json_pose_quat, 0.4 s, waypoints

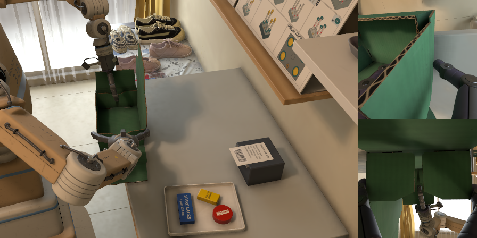R 370 -128 904, 17 89 -43, -98 21 6, 126, tips 0 -83 141, 0 88 137. L 403 57 916, 9 -41 -91, 23 90 -38, 51, tips 0 34 146, 0 -34 147. Base. Camera 137 -1188 1873, 29 71 -65, 93 -36 2
{"right": {"position": [0.370, -0.128, 0.904], "rotation": [0.401, -0.517, 0.668, 0.354], "gripper": 0.126, "thumb": [0.000, -0.083, 0.141], "index": [0.000, 0.088, 0.137]}, "left": {"position": [0.403, 0.057, 0.916], "rotation": [0.070, 0.105, 0.971, -0.201], "gripper": 0.051, "thumb": [0.000, 0.034, 0.146], "index": [0.000, -0.034, 0.147]}, "base": [0.000, 0.000, 0.000]}

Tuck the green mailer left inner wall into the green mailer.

{"right": {"position": [0.370, -0.129, 0.904], "rotation": [0.400, -0.517, 0.669, 0.354], "thumb": [0.000, -0.081, 0.143], "index": [0.000, 0.087, 0.139]}, "left": {"position": [0.403, 0.052, 0.902], "rotation": [0.103, 0.092, 0.989, -0.047], "gripper": 0.052, "thumb": [0.000, 0.035, 0.146]}}
